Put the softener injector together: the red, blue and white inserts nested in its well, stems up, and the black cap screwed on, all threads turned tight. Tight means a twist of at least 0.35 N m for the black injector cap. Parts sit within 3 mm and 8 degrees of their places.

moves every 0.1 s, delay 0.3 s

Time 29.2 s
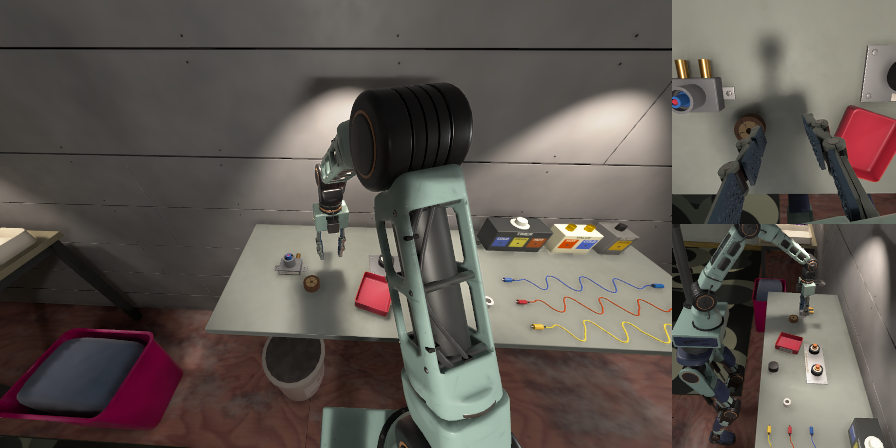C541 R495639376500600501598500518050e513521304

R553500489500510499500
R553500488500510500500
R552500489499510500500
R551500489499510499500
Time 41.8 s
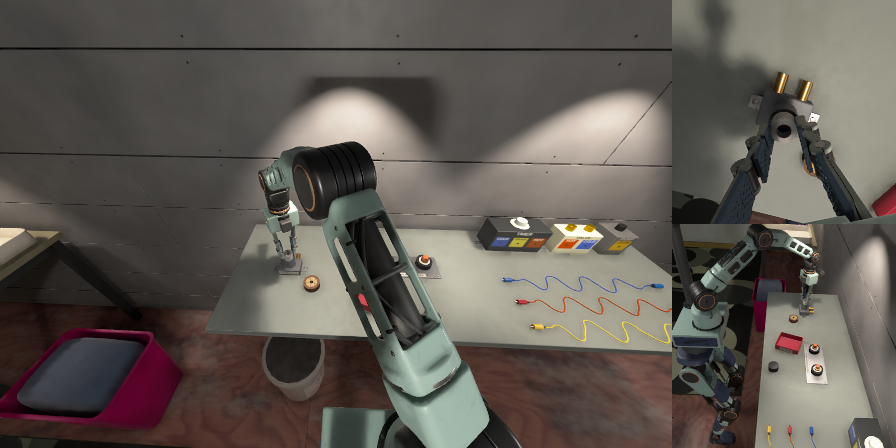C541 R454647386500600500587500550030e494540317

R499508500
R499509501
R499501501
hold
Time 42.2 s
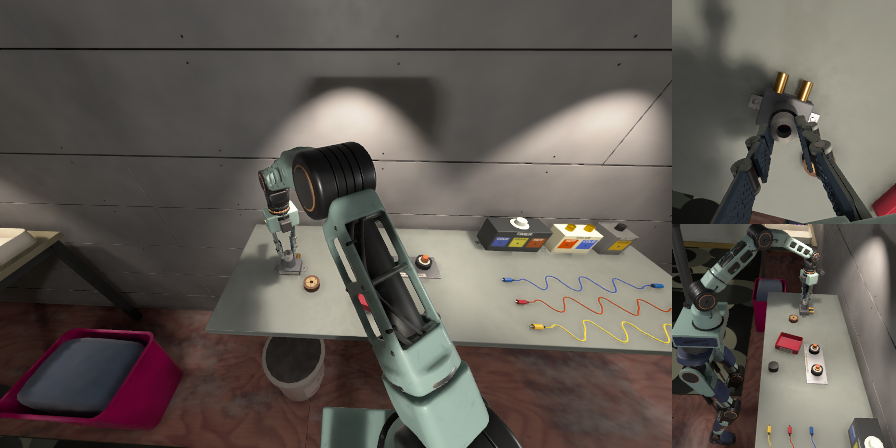C540 R454647386500600501587500550030e494540318

hold
hold
hold
hold
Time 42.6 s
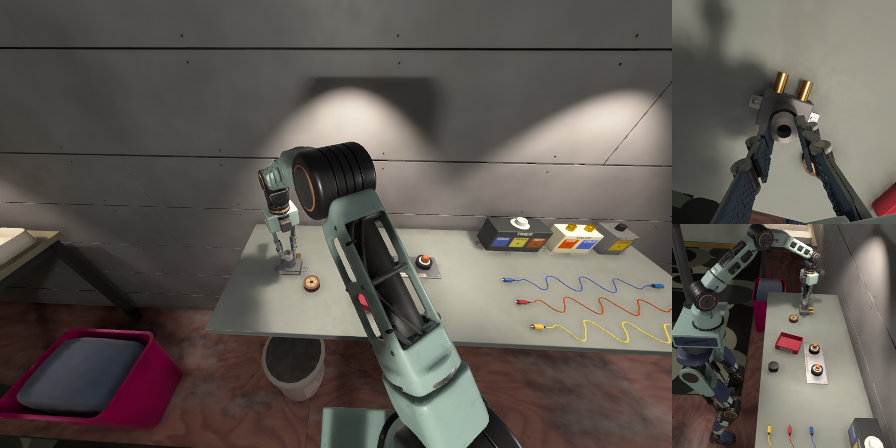C541 R454647386500600500587500550030e494540317

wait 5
R500502500
hold
R500503501
R499503502
hold
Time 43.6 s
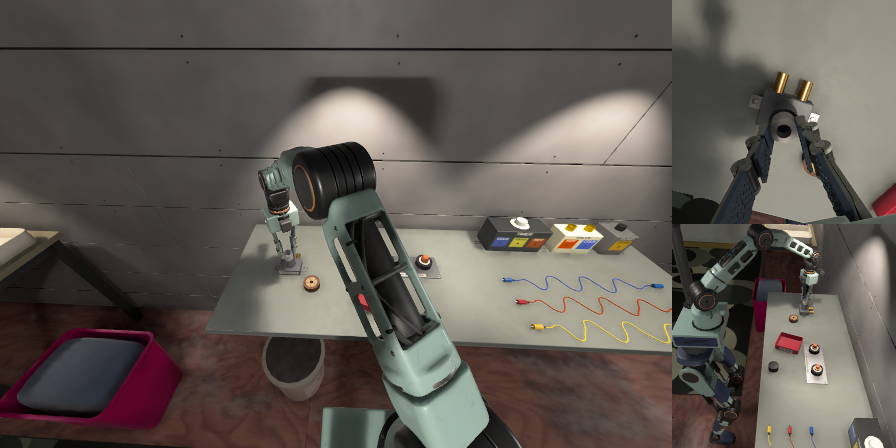C541 R454647386500600500587500550030e494539317

R498503501
R498504500
R499505500
R499507501
R499509501
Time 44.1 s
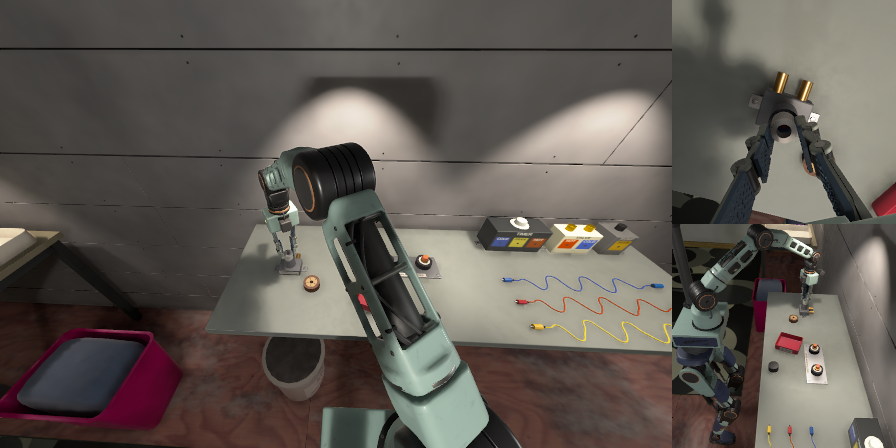C541 R454647386500600500587500550030e494540318

R499501501
hold
hold
hold
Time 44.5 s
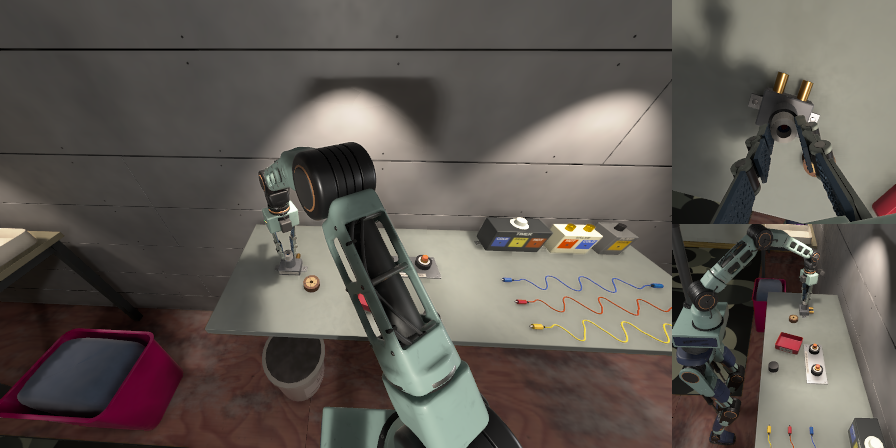C540 R454647387500600501587500550030e494540318

hold
hold
hold
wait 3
R499502501
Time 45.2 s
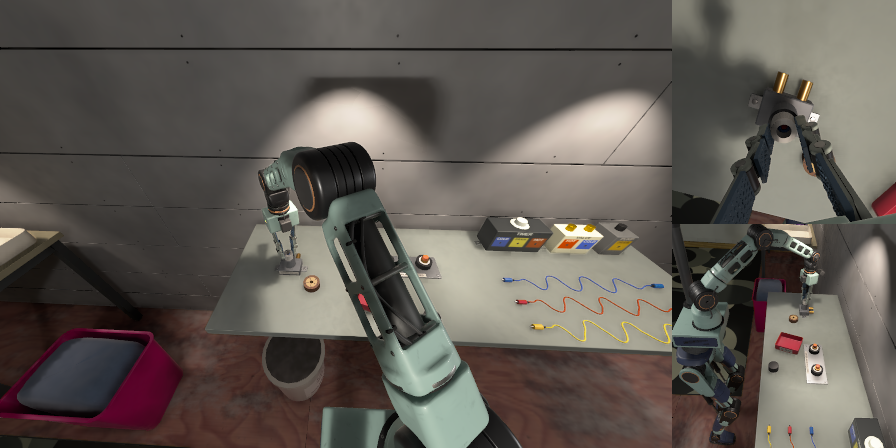C541 R454647386500600500587500550030e494540318

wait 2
R499503501
R499503502
R498503501
R498504501
hold
R499504500
R499506500
R499509501
R499510501
R499501501
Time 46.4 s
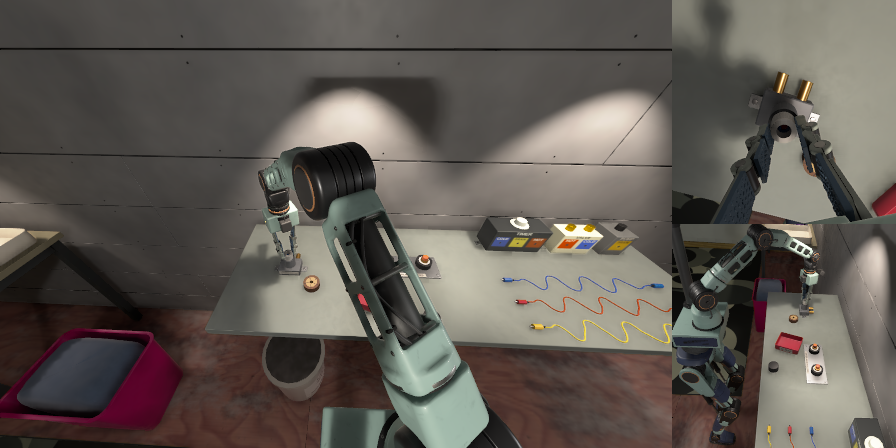C541 R454647386500600501587500550030e494540318

hold
hold
hold
hold
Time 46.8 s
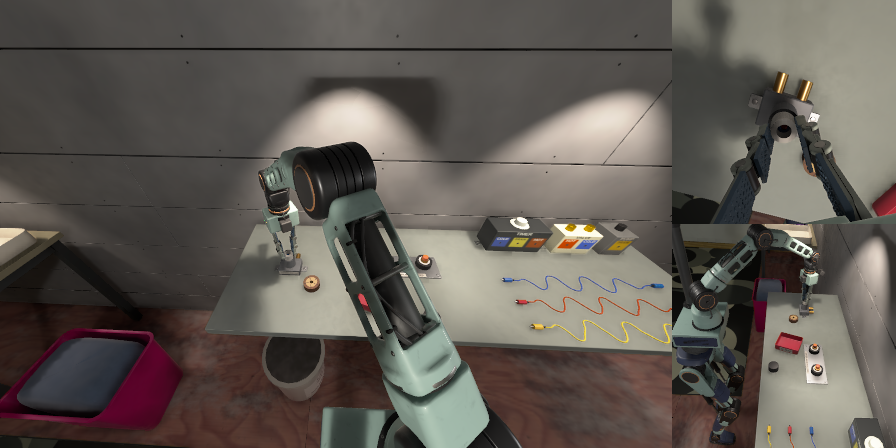C541 R454647386500600500587500550030e495539317

hold
R499500501
R499499501
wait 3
R498499501
hold
hold
R498499502
hold
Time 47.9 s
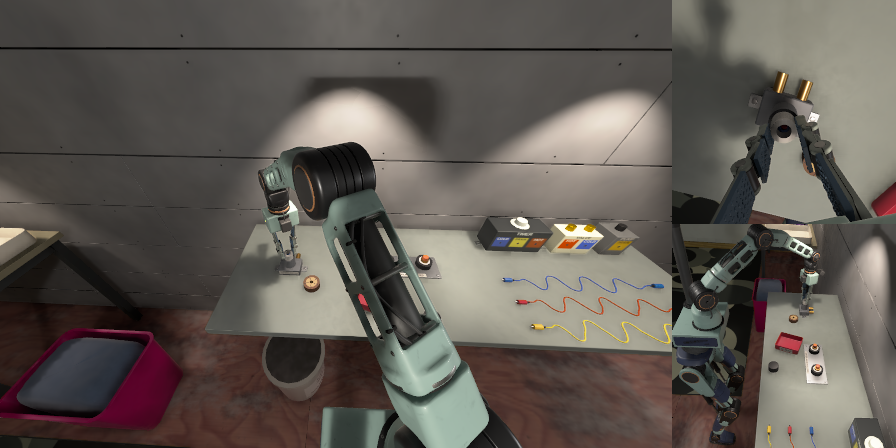C541 R454647386500600500587500550030e494540317

hold
R498499502502500502500
R498499502503500502500
hold
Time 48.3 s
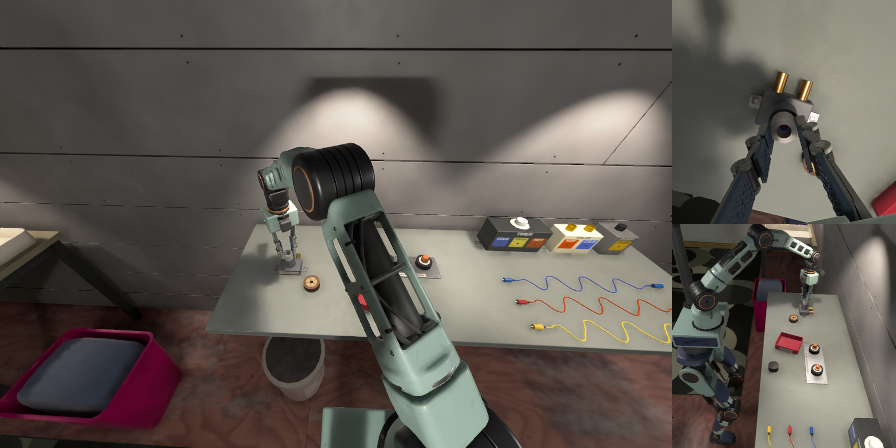C541 R454647386501600499587500550030e494540318

hold
hold
R498501502
R498503502
R498505502
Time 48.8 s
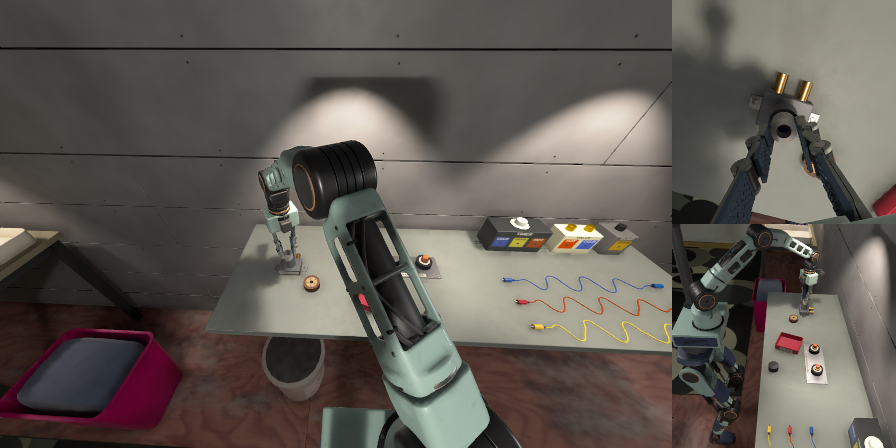C541 R454647386500600501587500550030e495539317

R499501501500500500500
hold
hold
hold
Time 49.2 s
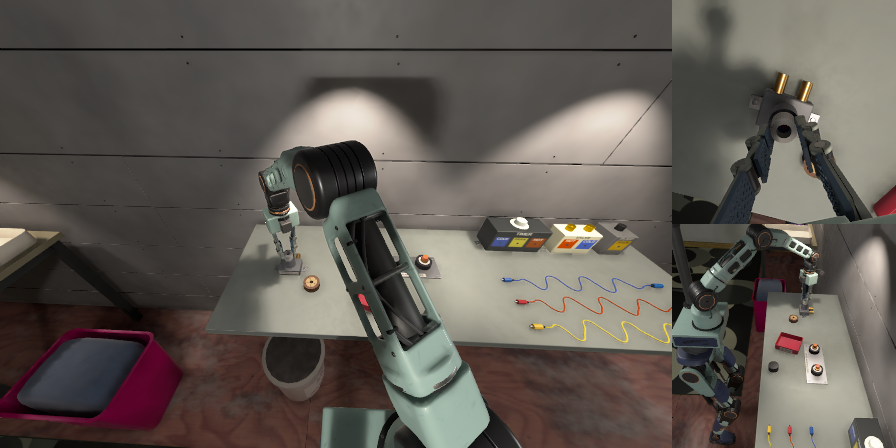C541 R454647386500600501587500550030e495539317

hold
hold
R498500502501500501500
R498499502
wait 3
R498498503500500500500
hold
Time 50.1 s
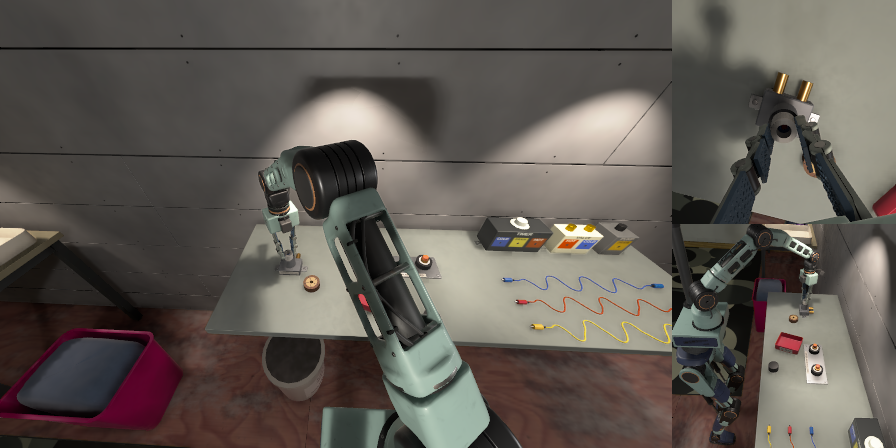C541 R454647386500600501587500550030e495539317

hold
R499500501
hold
hold
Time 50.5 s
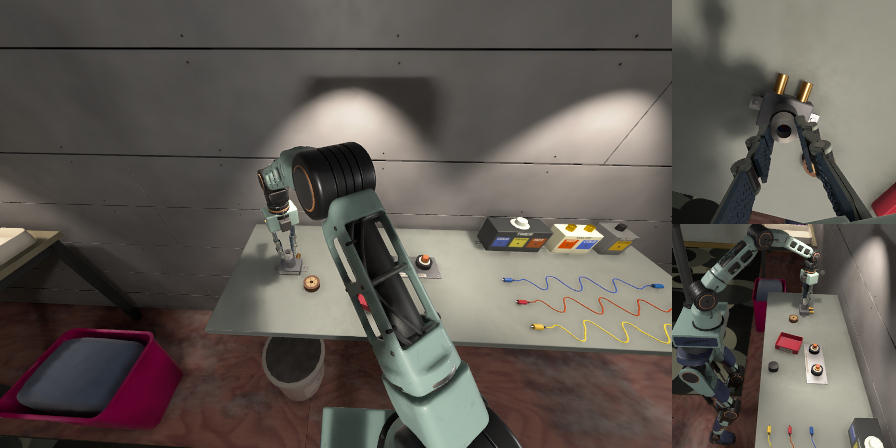C541 R454646386500600501587500550030e494540317

R499500501500500501500
hold
R500500501500500500500
R500500500500500500500
hold
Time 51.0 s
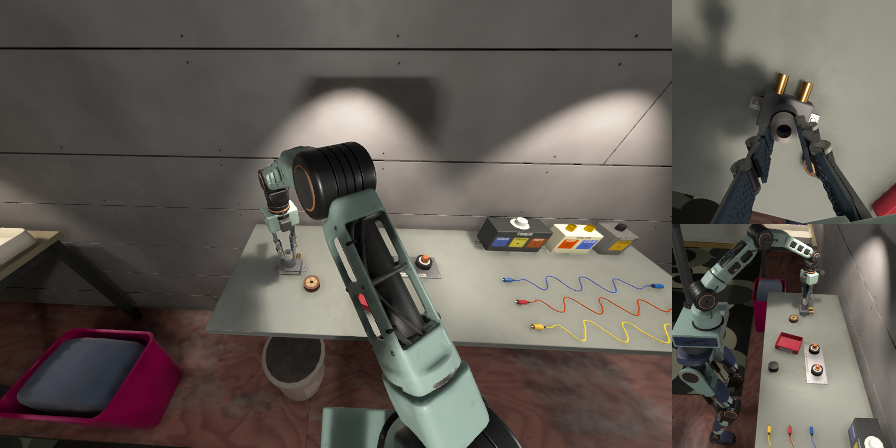C541 R454646386500600500587500550030e495540317

hold
hold
hold
hold
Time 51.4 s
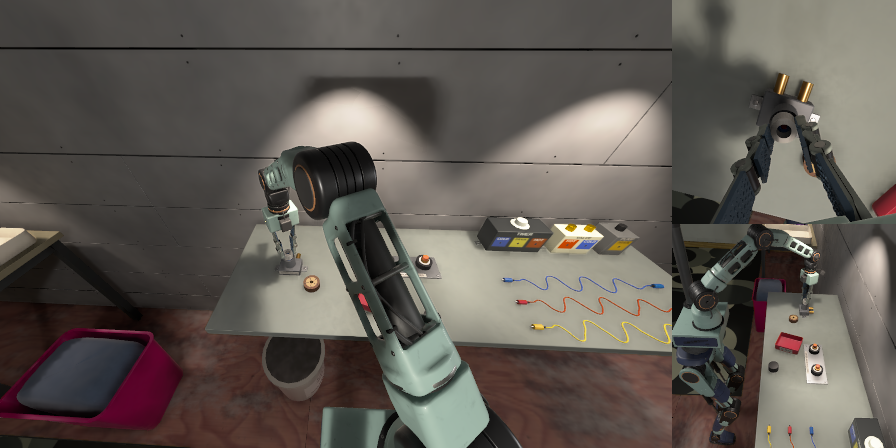C541 R454646386500600500587500550030e495539317

hold
R500501500
R500503500
R500504500
R500506500
R500500500
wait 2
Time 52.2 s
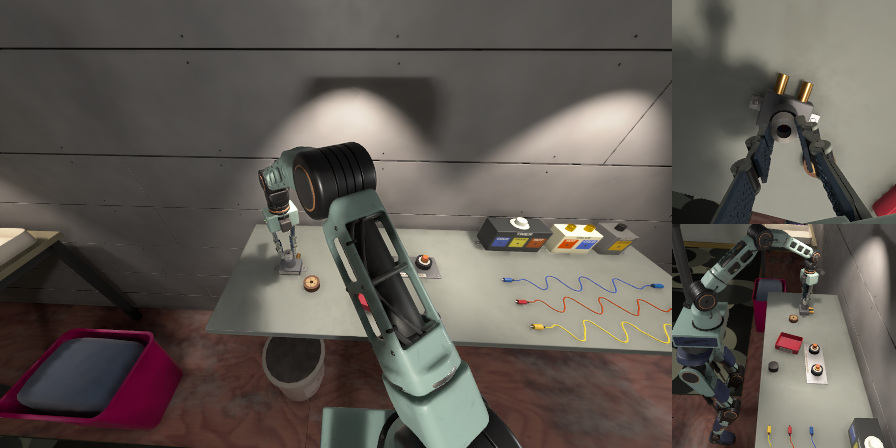C541 R454647387500600501587500550030e494540318

hold
hold
hold
R500499500
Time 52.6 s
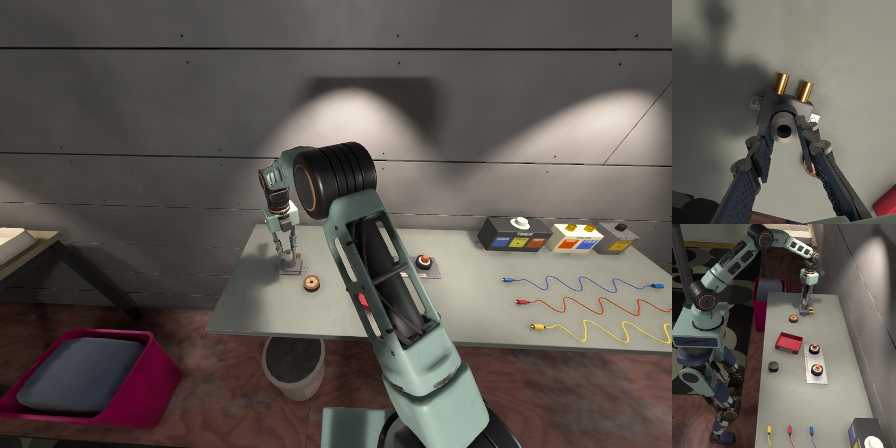C541 R454647386500600500587500550030e495540317

R500498500
hold
hold
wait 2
R500501500500500499500
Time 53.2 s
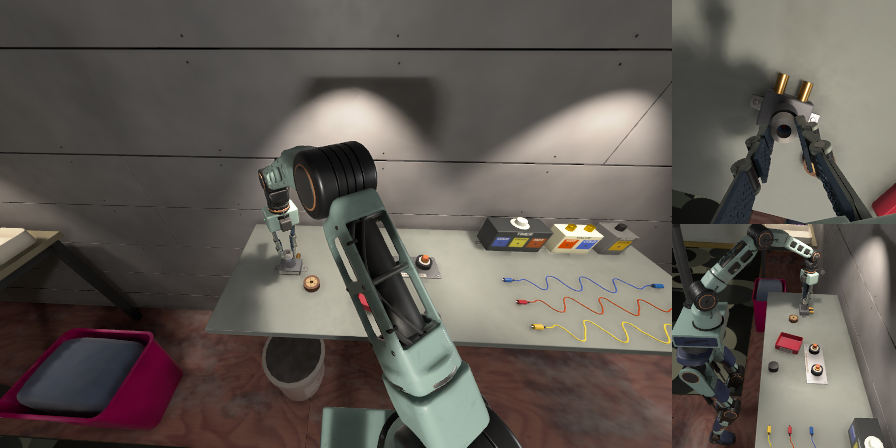C541 R454646386500600500587500550030e495539317

hold
R500500499
hold
hold
hold
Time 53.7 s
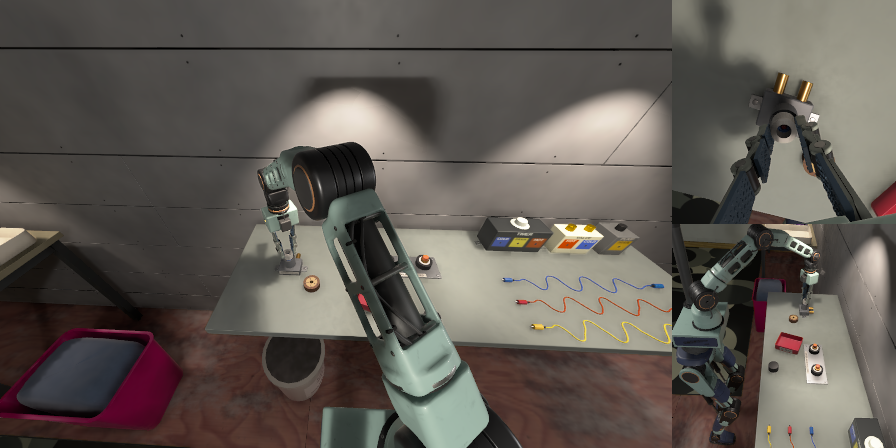C541 R454646386501600500587499550030e494540317

hold
R500501500500500499500
hold
R500500500
hold
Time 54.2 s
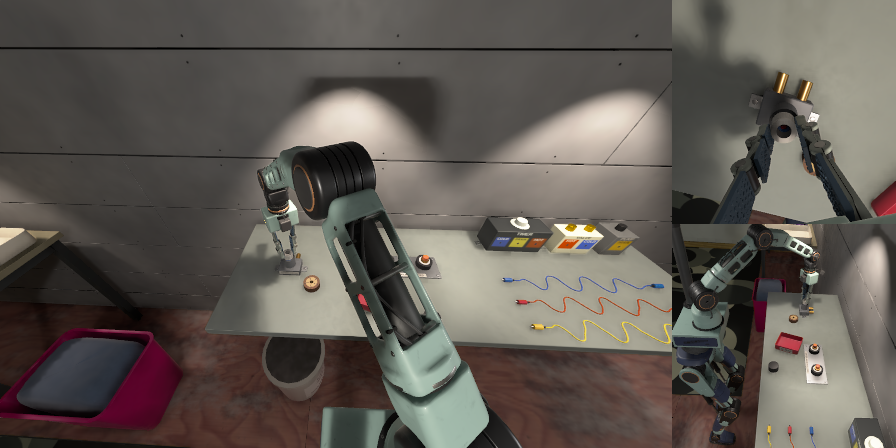C541 R454646386501600500587499550030e494540317

hold
R500500500500500501500
R501500500500500502500
hold
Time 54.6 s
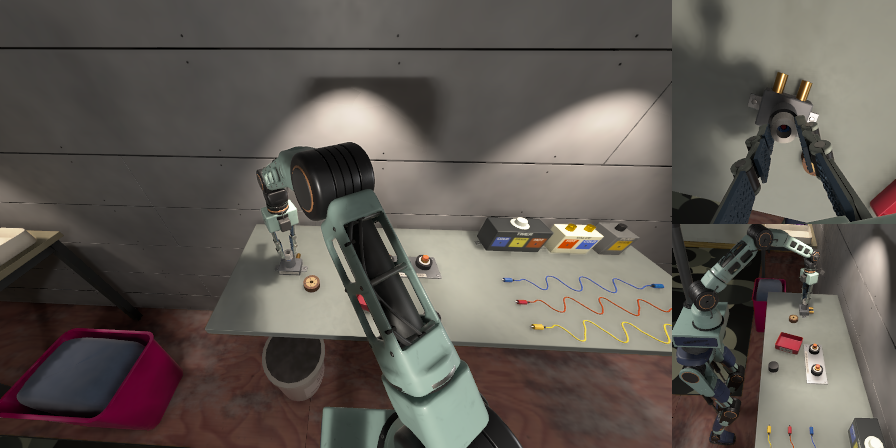C541 R454646386501600500587499550030e494540317

hold
hold
R500501500
R500503500
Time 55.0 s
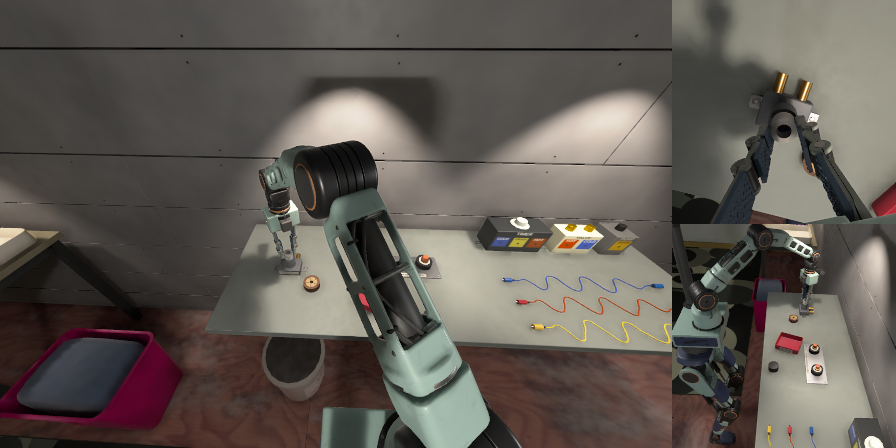C541 R454646386500600500587500550030e495539317

R500504500
R500506500
R500500500
hold
hold
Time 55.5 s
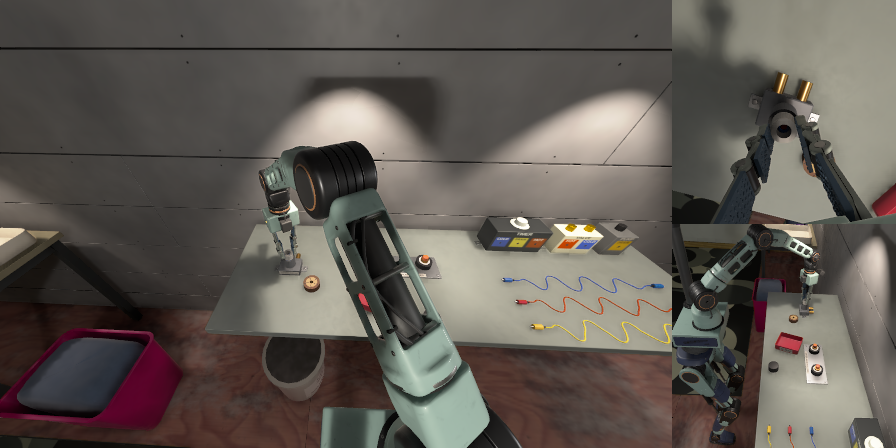C541 R454647386500600501587500550030e495539317

hold
hold
hold
R500499500
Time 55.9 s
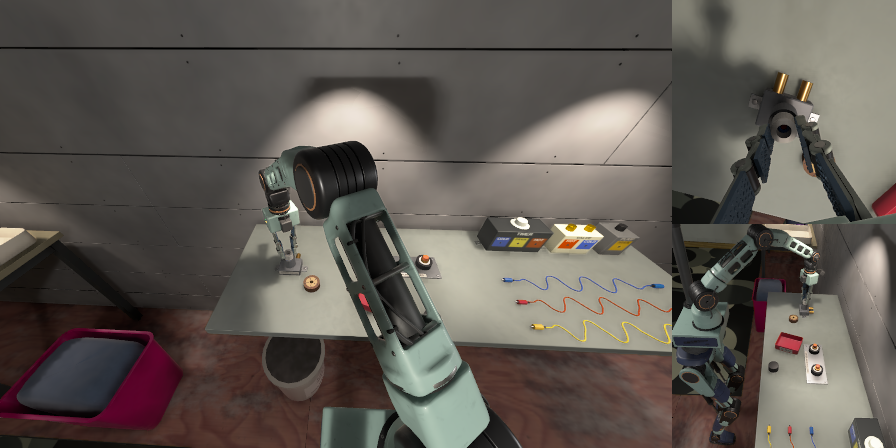C541 R454647386500600500587500550030e495539317

R500498500
hold
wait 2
R499500501
hold
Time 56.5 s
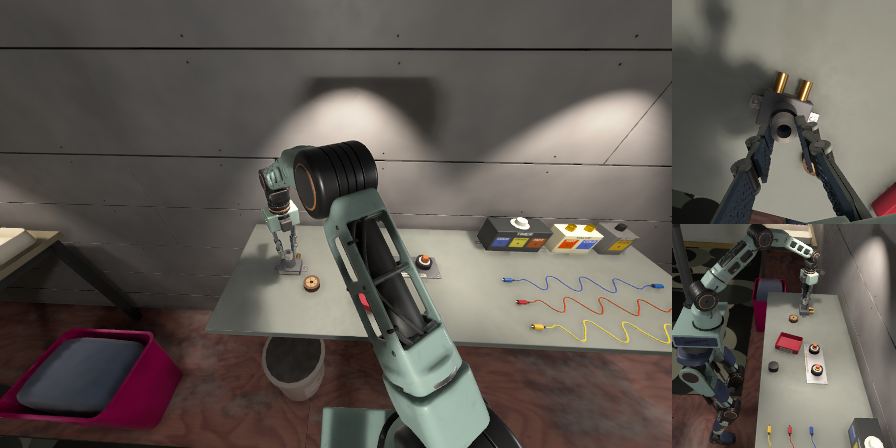C541 R454646386500600500587500550030e495539317

hold
hold
R500501501
R500503501
R500505500
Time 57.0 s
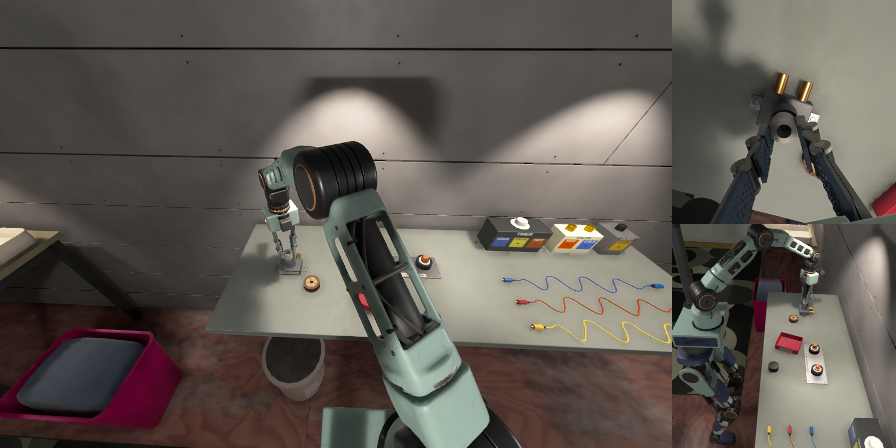C541 R454646386500600500587500550030e495539317

R500506500
R500500500
hold
hold
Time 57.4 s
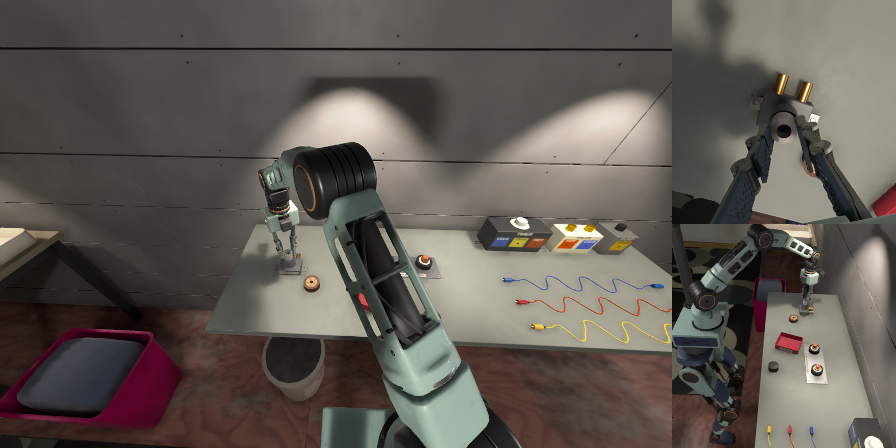C541 R454647387500600501587500550030e494540318

hold
hold
hold
R500499500
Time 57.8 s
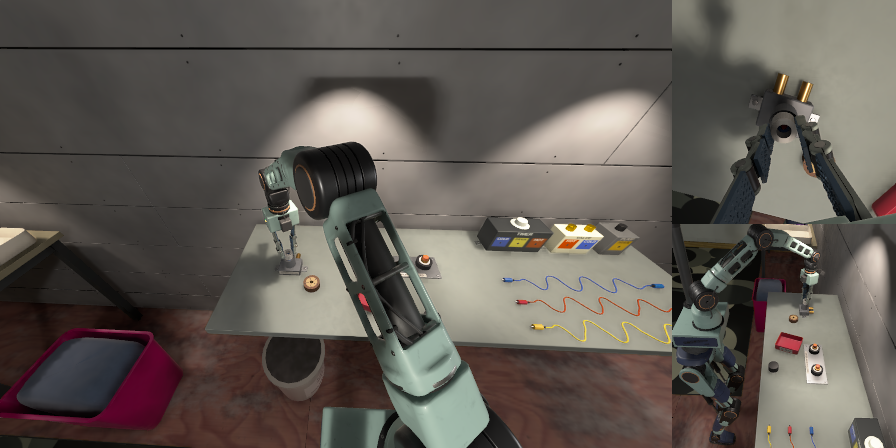C541 R454647386500600500587500550030e495540317

R500498500
hold
hold
hold
R499500500499500499500
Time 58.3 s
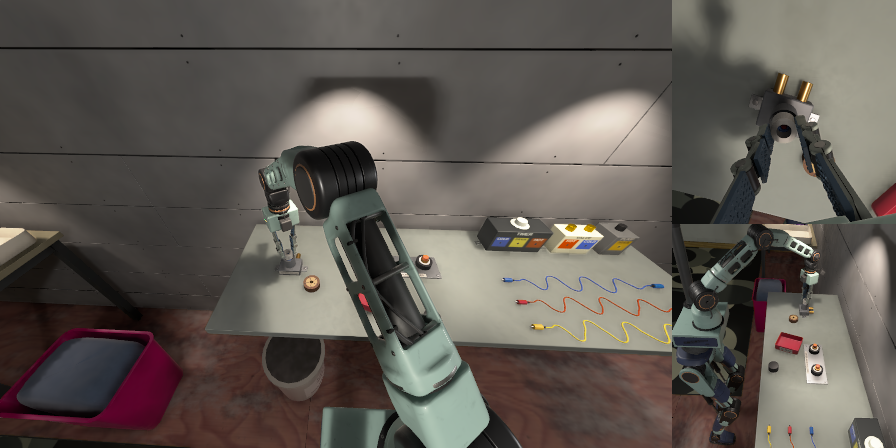C541 R454646386500600500587500550030e495539317

hold
R500501499500500500500
hold
hold
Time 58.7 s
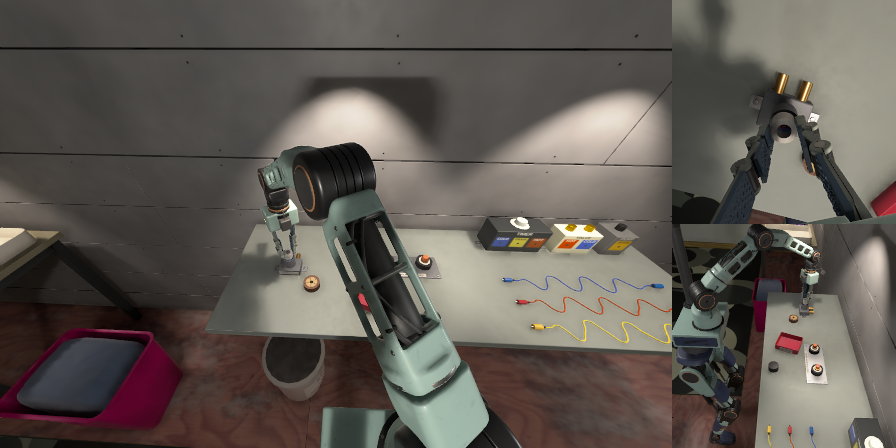C541 R454646386501600499587500550030e494540318

hold
hold
R500501500501500500500
hold
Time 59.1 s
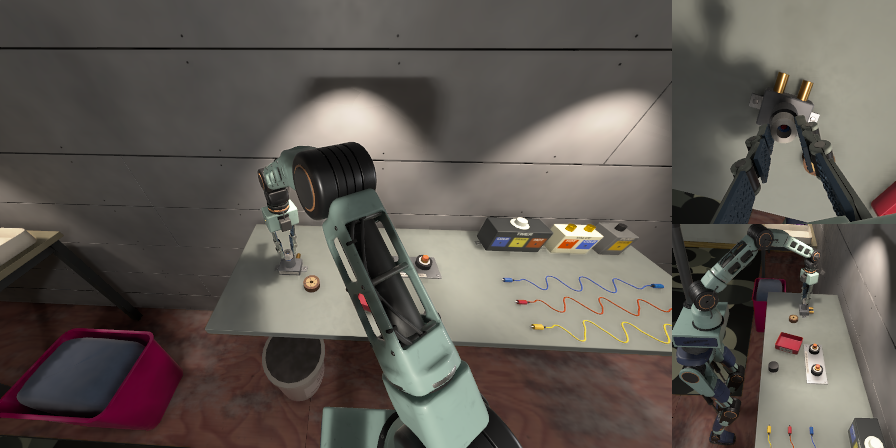C541 R454646386500600500587500550030e495540317

hold
hold
hold
R500501500
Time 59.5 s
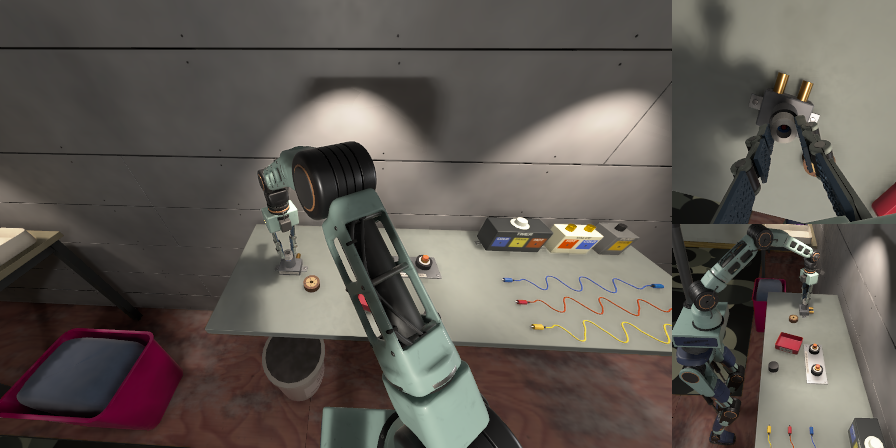C541 R454646386500600501587500550030e495539317

R500503500
R500504500
R500506500
R500500500
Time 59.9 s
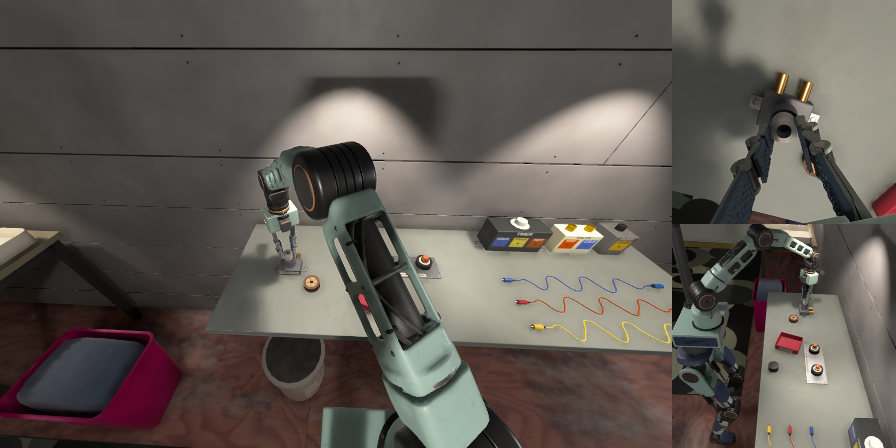C541 R454647386500600501587500550030e494539317

hold
hold
hold
hold
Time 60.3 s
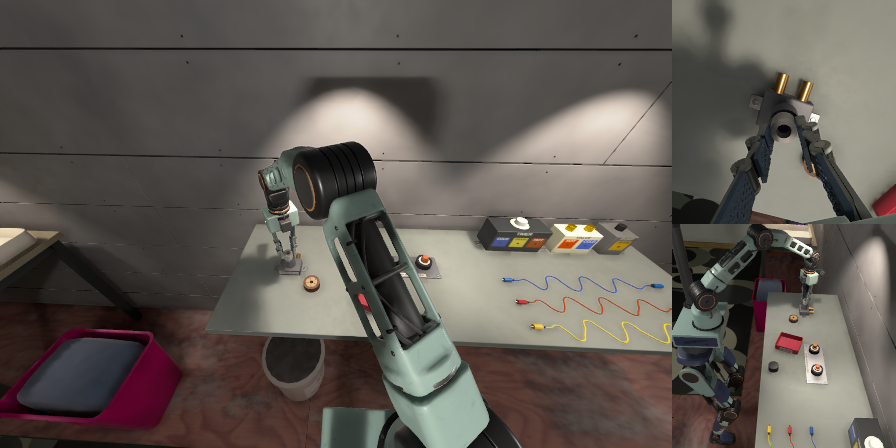C541 R454647386500600501587500550030e495539317

hold
R500499501
hold
R500499500
hold
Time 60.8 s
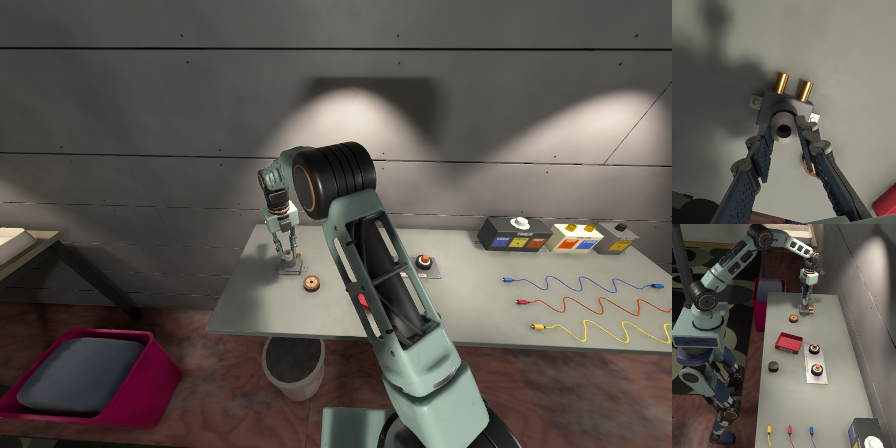C541 R454647386500600500587500550030e495539317

hold
hold
hold
hold
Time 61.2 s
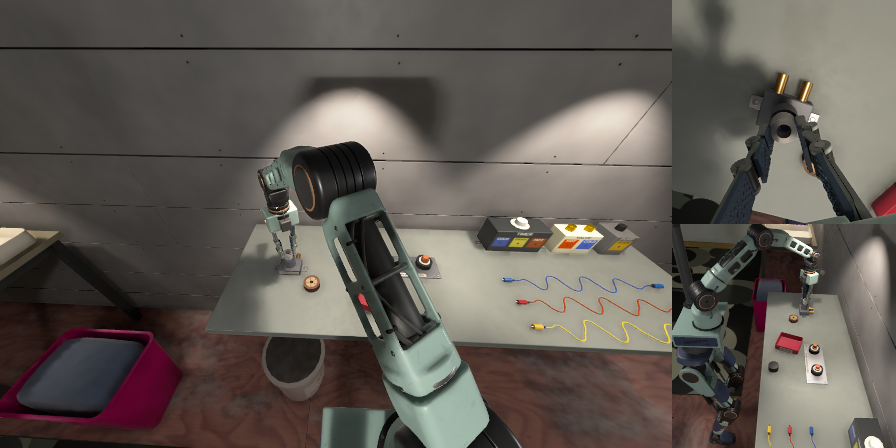C541 R454646386500600501587500550030e495539317

R501500500499500500500
hold
hold
hold
R500501500
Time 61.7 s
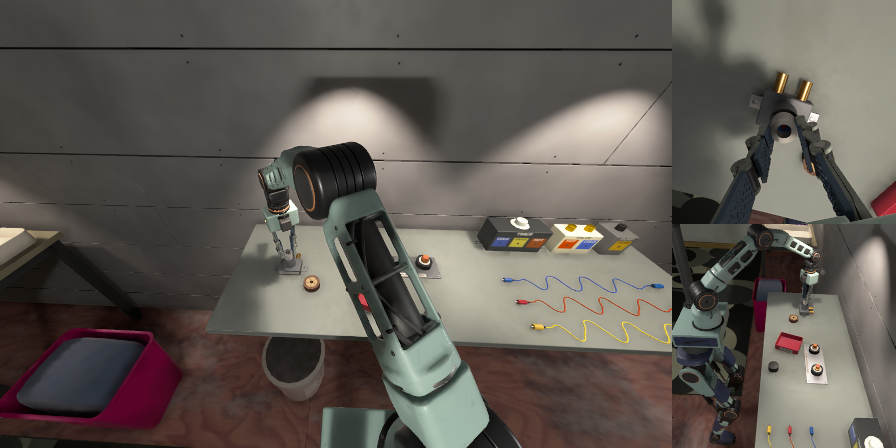C541 R454646386500600500587500550030e495540317

R500503500
R500504500
R500506500
R500500500
hold
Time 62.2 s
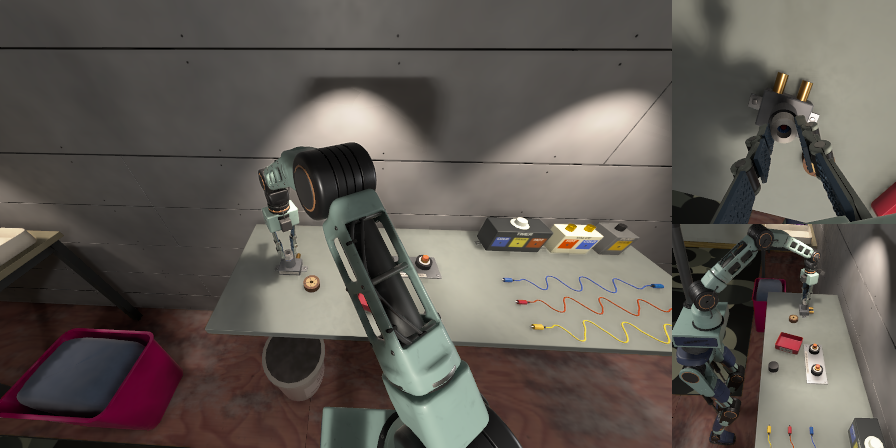C541 R454647386500600500587500550030e494540318

hold
R500500500
hold
hold
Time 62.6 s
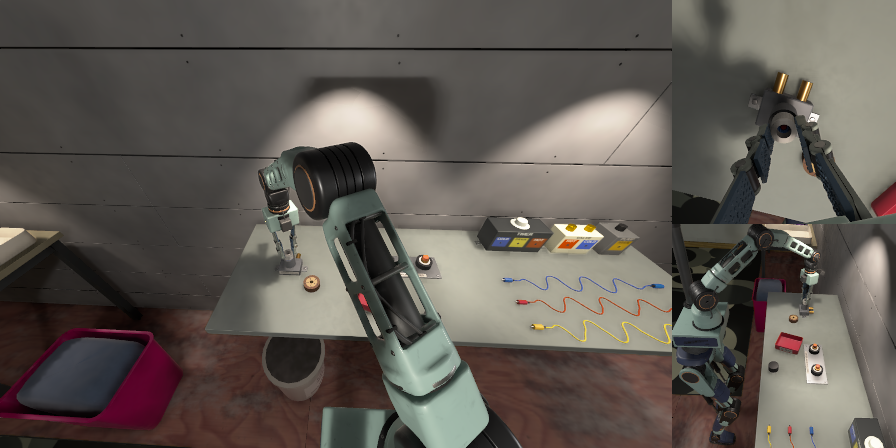C541 R454647386500600500587500550030e495540317

hold
R500499500
R500498500
hold
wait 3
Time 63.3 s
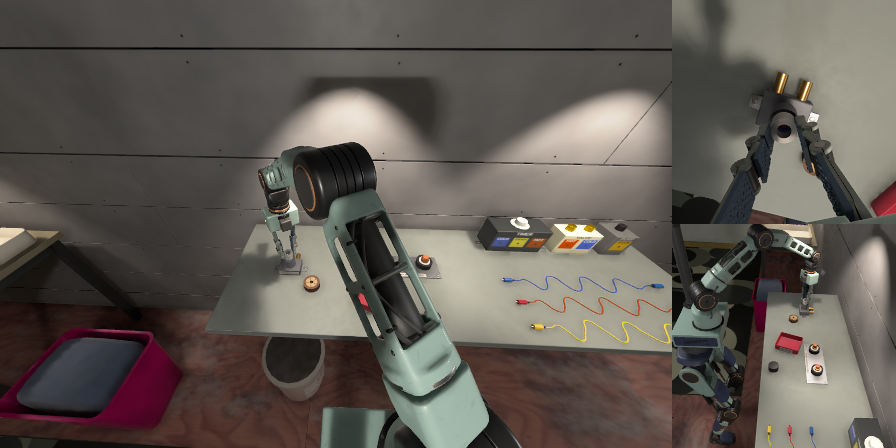C541 R454646386500600500587500550030e495540317

R500500499
hold
hold
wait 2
R500502500
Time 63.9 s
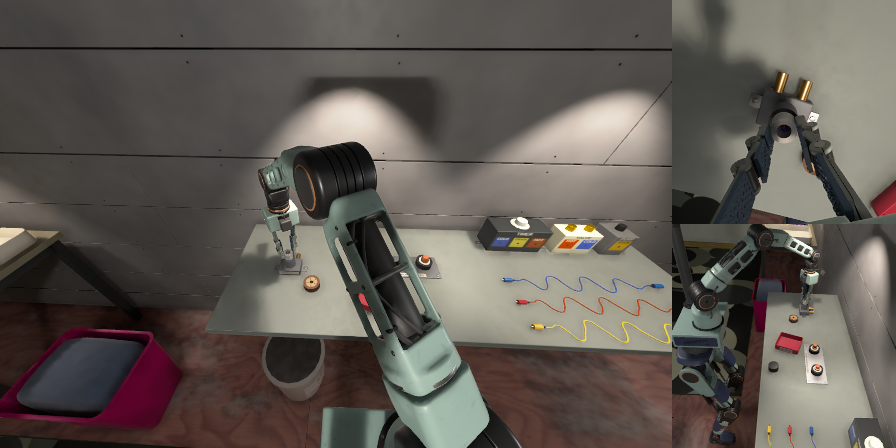C541 R454646386500600500587500550030e495540317

R500504500
R501506500
R501508500
R500500500
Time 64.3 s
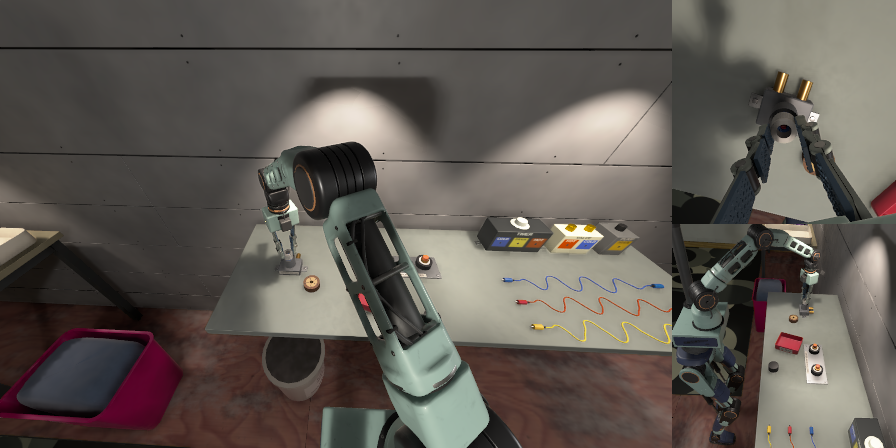C541 R454646386500600500587500550030e495540318

hold
hold
hold
R500501500
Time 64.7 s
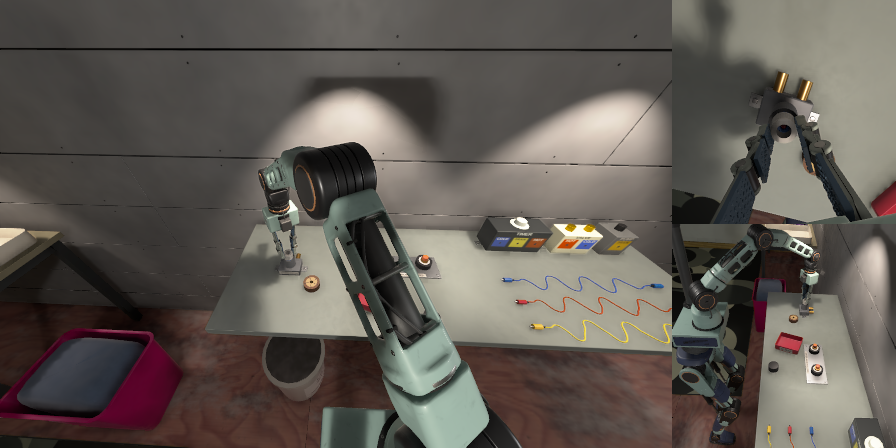C541 R454646386500600500587500550030e495540318

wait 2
R500500500
R500499500
hold
R500500501
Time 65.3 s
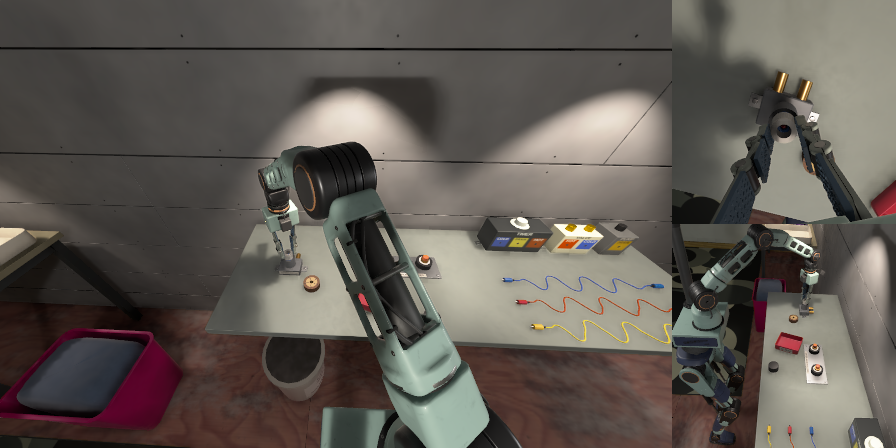C541 R454646386500600500587500550030e495540317

R500502501
R500503500500498500500
R500502499500493500500
R500501499500488500500
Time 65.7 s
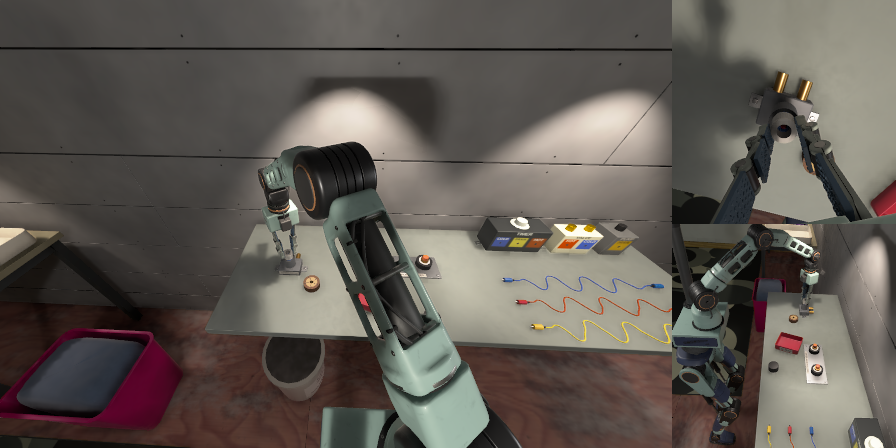C541 R454646386500600500587500550030e495540317

R500501499500487500500
R501500500500488500500
R500500500
R500500500500498500500
